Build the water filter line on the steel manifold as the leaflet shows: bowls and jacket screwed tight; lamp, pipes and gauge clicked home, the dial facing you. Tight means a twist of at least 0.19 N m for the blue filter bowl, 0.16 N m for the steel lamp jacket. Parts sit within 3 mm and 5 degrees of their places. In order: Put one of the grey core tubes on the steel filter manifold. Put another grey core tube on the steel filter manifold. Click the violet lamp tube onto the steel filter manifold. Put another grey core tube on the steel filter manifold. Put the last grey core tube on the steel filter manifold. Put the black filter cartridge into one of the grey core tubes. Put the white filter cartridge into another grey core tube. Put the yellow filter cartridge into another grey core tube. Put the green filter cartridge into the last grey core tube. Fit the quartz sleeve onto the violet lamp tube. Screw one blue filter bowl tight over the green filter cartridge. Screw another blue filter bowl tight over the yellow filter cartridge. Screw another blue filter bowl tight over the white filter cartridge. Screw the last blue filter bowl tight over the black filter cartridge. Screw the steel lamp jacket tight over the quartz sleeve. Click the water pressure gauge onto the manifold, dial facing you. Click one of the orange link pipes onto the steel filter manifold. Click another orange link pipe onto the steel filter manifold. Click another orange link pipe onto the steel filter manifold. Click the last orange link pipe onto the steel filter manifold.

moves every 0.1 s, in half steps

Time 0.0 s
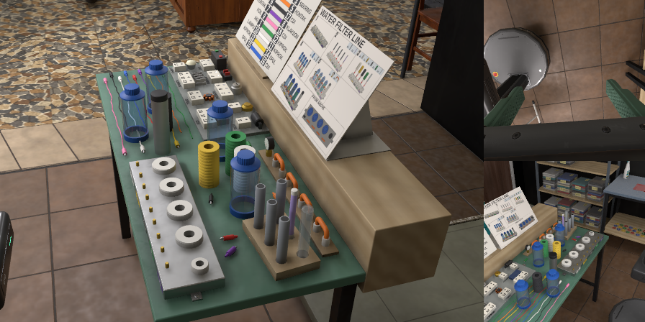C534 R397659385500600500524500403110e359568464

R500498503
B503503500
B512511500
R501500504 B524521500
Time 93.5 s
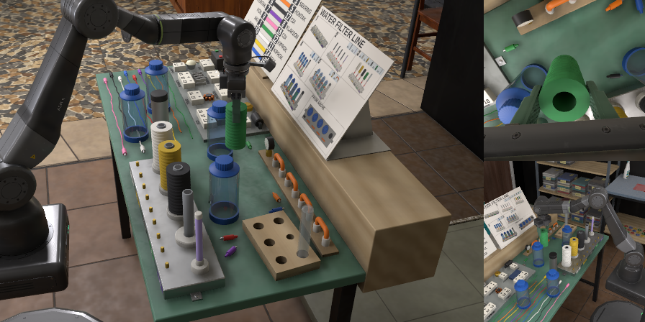C534 R500688592501600500501500400057e419605555

R494438484500494500500
R493438477500494500500
R490442468500494500500
R486450461500494500500
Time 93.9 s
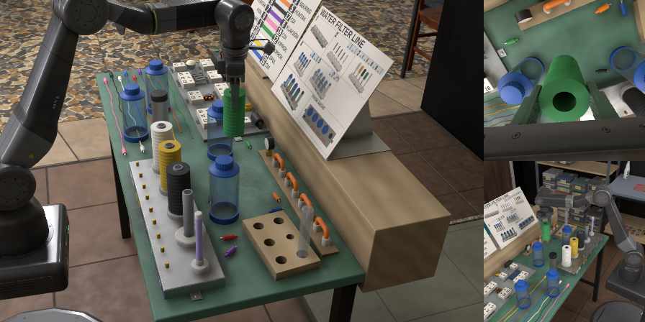C534 R498676587501600500506500400057e415602551

R484456455500494500500
R483462451500494500500
R481468444500494500500
R479470435500492500500
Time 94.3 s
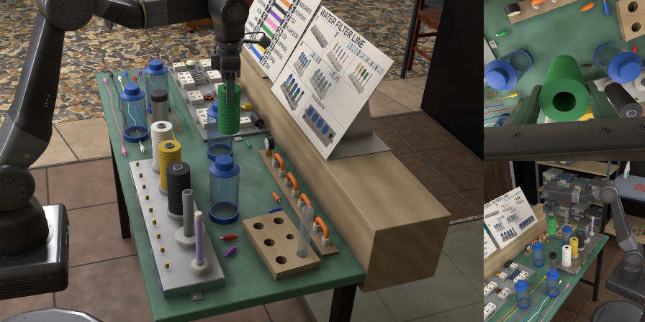C534 R495668575501600501511500401057e409597544

R475476431500492500500
R474480427500492500500
R474486421500492500500
R471490415500492500500
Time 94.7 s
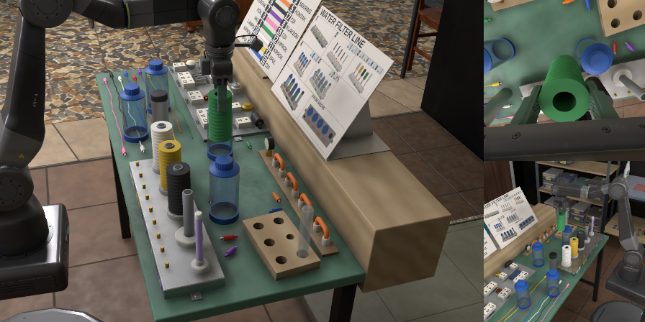C534 R490664559501600501517501401057e401592535

R469494407499492501500
R466494401499490501500
R465496399500490500500
R465496399499490499500
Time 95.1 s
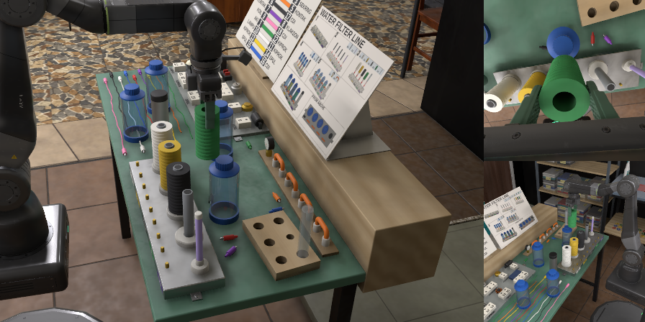C534 R483664537501600502524501403057e393588527

R466498401497490500500
R468498408499492501500
R471498418500494500500
R476500430499496499500
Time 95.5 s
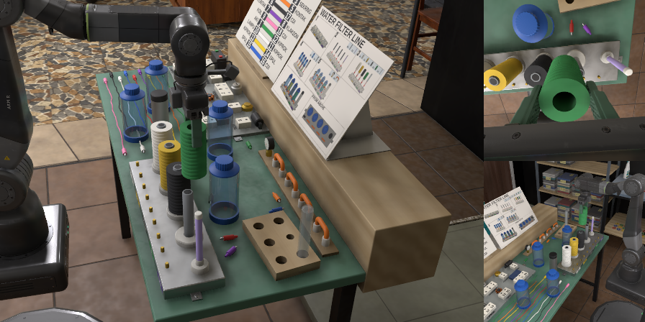C534 R476664517501600502530501405057e386586521

R480508445497498500500
R485514460499498501500
R491516476
R496516490
